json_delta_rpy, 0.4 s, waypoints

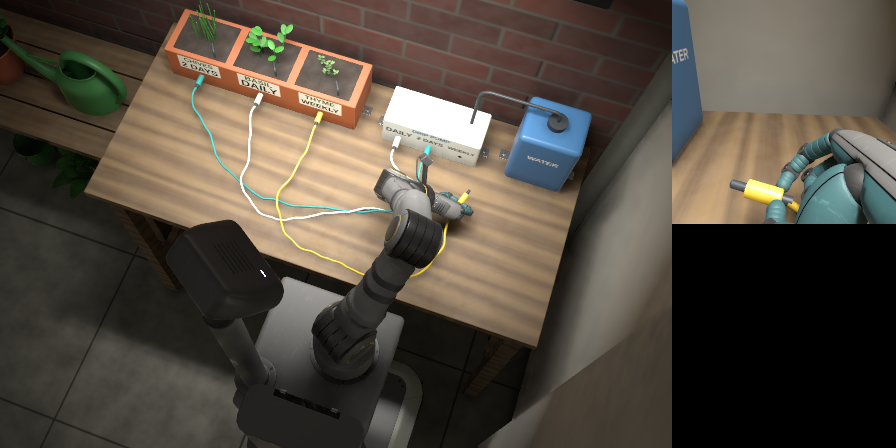R 478 -137 902, 58 -28 -77, -42 -91 2, 3, tips 15 27 90, 17 48 92, 5 38 53. Base. Camera -299 -132 2570, 35 14 -93, 34 -94 -1

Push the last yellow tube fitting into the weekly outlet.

{"arm": {"position": {"x": 57.7, "y": 36.2, "z": -16.3}, "rotation": {"roll": 1.6, "pitch": 0.7, "yaw": 18.6}, "grip": 0.00, "thumb": {"thumb_x": 2.0, "thumb_y": 12.0, "thumb_z": -5.5}, "index": {"index_x": 1.0, "index_y": -12.0, "index_z": -7.0}, "middle": {"middle_x": 0.0, "middle_y": 0.1, "middle_z": 0.0}}}
